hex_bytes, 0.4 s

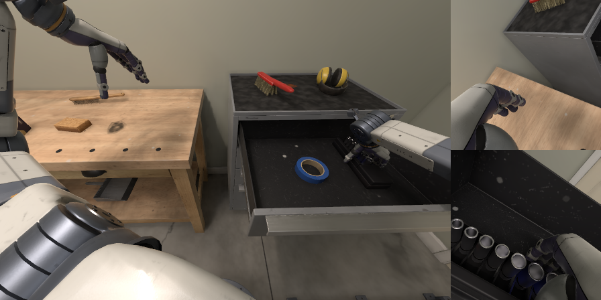R 535 450 410, 0 99 12, 100 0 -1, 71, tips 15 4 124, 21 90 125, 4 90 125, -13 90 122, -28 98 106. L -260 150 400, 0 100 0, -47 0 -88, 96, tips 15 12 123, 21 -106 124, 4 -106 125, -13 -107 122, -28 -104 102. Base. Head 28 44. Camera 466, 0 69 72, 100 0 0

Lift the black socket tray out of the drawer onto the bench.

7E880473580080080070481B92179B7F77347E680C78F7ED7FB7D68008017EF805800800800800800800000800800800800800800800800800800800800800800800800800800800800
